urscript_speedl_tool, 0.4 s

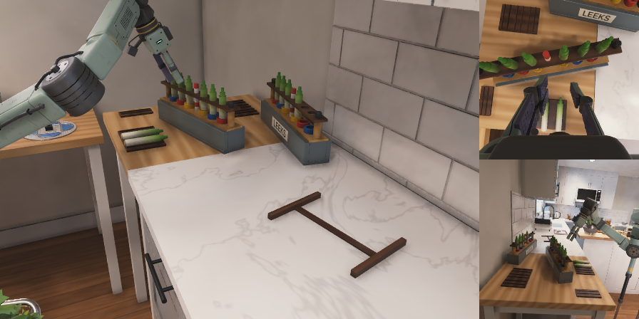R -191 306 1194, 38 90 21, 47 0 -88, 40. Base. Camera 512, 0 44 90, 100 -1 0

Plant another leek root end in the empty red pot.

speedl(in_tool([-0.174, -0.089, 0.130, -0.02, -0.68, 0.10]), a=5)
rq_move(170)
set_base([0.000, 0.000, 0.000])
